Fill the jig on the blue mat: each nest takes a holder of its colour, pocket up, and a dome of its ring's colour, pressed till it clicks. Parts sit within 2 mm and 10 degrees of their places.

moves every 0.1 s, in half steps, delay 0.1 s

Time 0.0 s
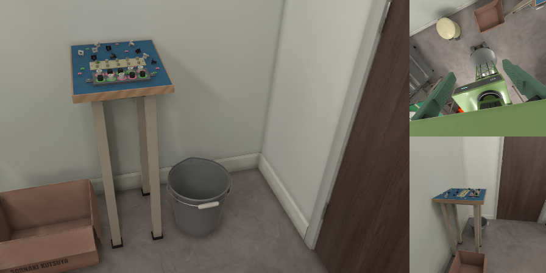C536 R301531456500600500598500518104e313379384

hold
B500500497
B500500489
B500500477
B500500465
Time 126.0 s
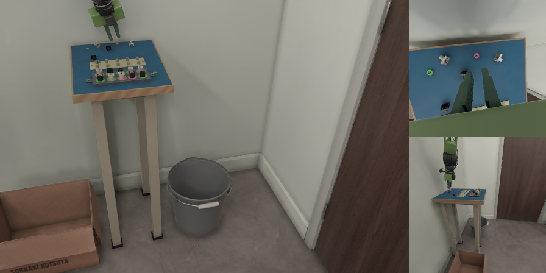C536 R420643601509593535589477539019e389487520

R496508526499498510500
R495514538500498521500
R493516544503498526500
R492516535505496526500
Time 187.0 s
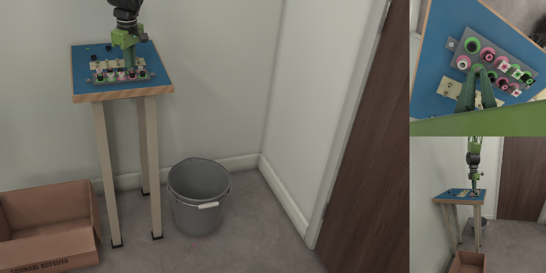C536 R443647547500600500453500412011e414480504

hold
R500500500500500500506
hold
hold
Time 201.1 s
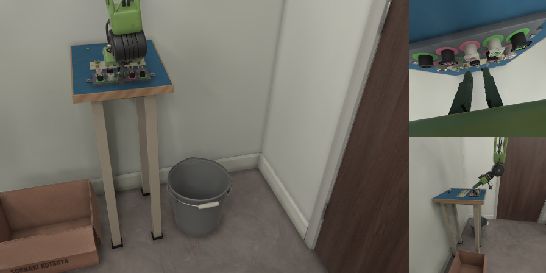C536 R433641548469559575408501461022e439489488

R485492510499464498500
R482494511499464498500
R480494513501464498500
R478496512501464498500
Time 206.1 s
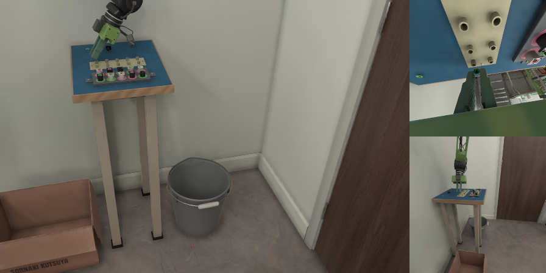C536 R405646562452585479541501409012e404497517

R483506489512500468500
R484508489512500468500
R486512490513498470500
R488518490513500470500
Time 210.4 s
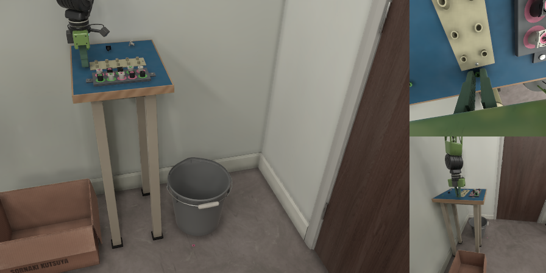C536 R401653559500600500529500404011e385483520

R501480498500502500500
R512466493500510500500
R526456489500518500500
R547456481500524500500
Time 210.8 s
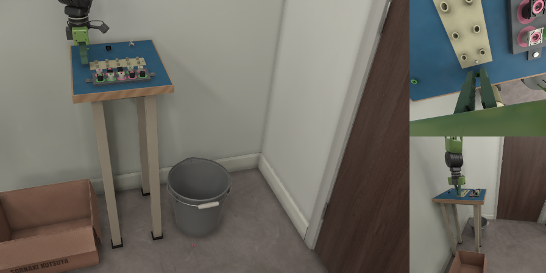C536 R401650559500600500528500404011e385479518

R562464473500526500500
R575476466500526500500
R577484465500526500500
R579496465500528500500
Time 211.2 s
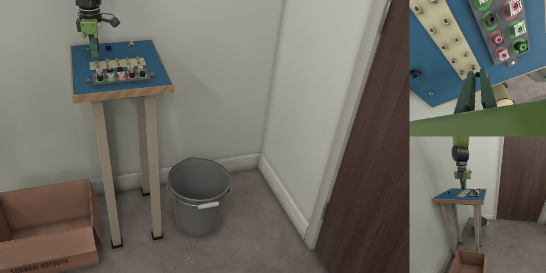C536 R415641553500600500507500400011e394472510

R576504468498528499500
R562510473498526499500
R543514481500524500500
R526514489501518498500
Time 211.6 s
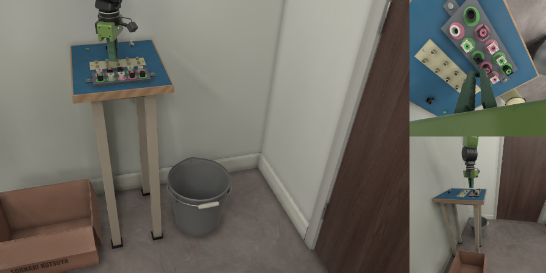C536 R431641546500600500487499401011e406473505

R512510495501510498500
R500506500500504500500
R500506500
R500506500
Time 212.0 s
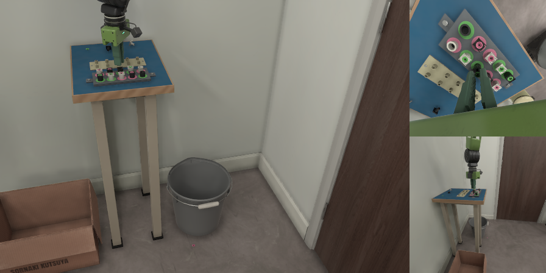C536 R434644544500600500478500403011e409475504

hold
hold
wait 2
R500506500
R500512500
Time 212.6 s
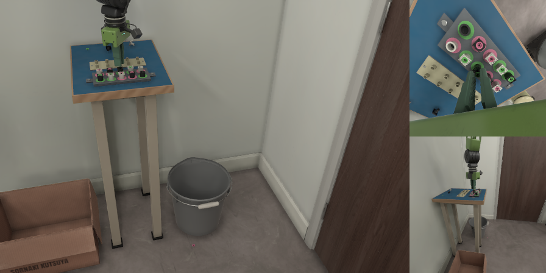C536 R434644544500600500478500403011e409476504

R502512501
R500510500
R500506500
R499504502
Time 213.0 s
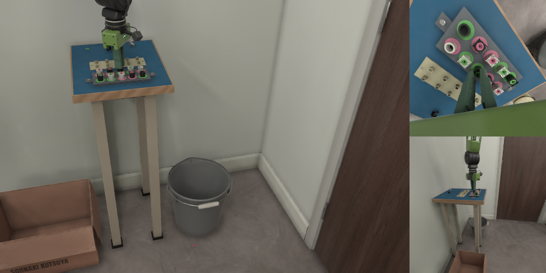C536 R434647544500600500478500403011e409478505

hold
R500502500
hold
hold
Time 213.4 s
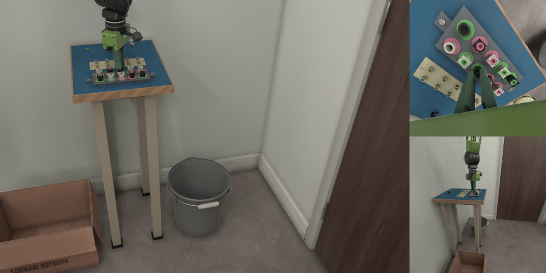C536 R434647544500600500478500403012e409478505

hold
hold
R502502499
hold
hold
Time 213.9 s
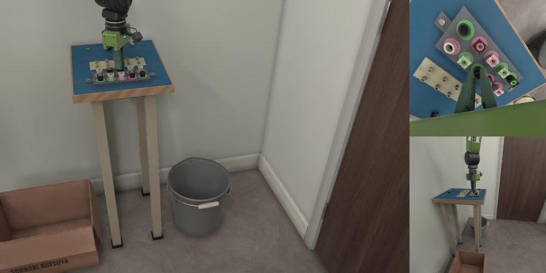C536 R434647544500600500478500403012e410478505

hold
hold
R500500500500500500506
hold
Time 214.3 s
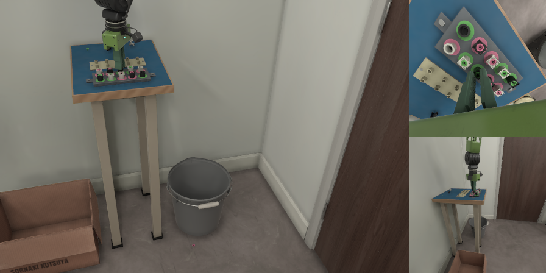C536 R435647544500600500478500403012e410478505

hold
hold
hold
R500496500
R500488500
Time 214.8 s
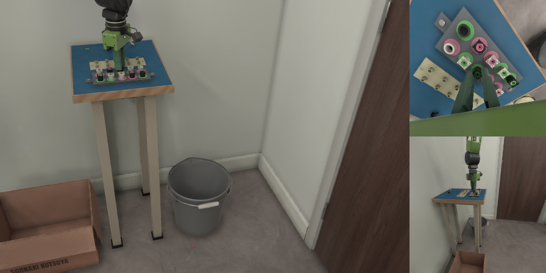C536 R435647544500600500478500403017e410478505

R500486500
R500490500500500500482
R500498500
R500504500
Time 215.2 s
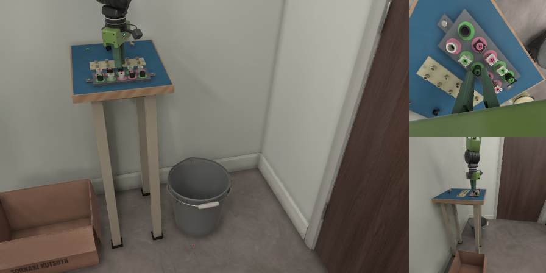C536 R435645544500600500478500403011e409476504

R500506500
R500506500
R500506500
R500506500
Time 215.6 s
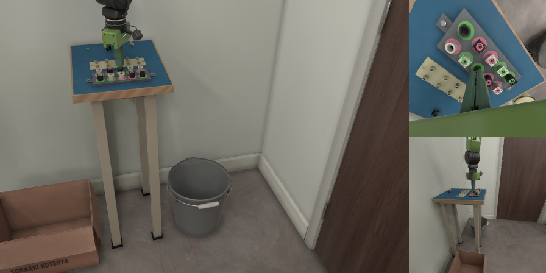C536 R435646544500600500478500403000e409477504

R500506500
R500506500
hold
R500504500
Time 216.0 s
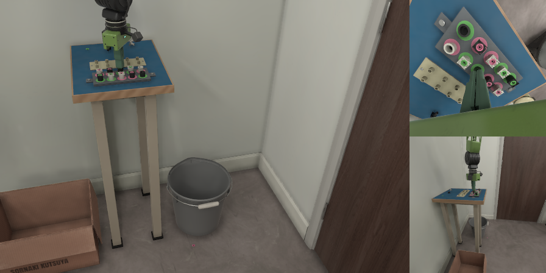C536 R435647544500600500478500403000e410478505

hold
hold
hold
R500502500
R500504500
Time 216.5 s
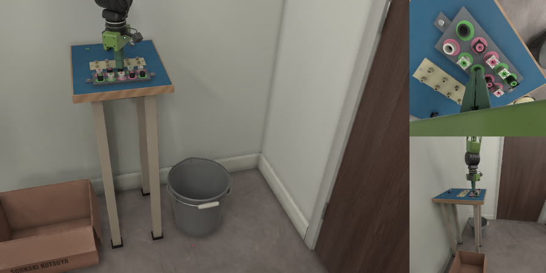C536 R435647544500600500478500403000e410478505

R500508500
R500514500
R500520500
R500526500500500500500
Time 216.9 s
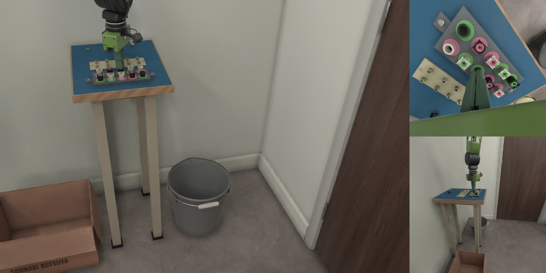C536 R435648544500600500478500403000e410479505

R500528500
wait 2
R500508500
R500492500500498500500
R499486504500490500500
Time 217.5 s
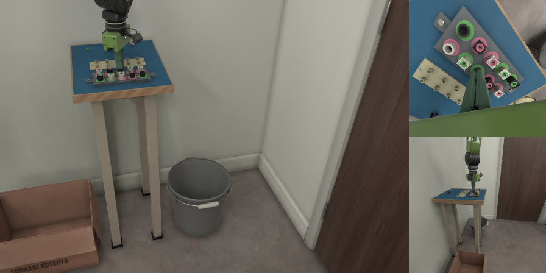C536 R435648544500600500478500402000e410479505

R498482508500480500500
R494488513500472500500
R492492519500466500528
R491492524500464500500
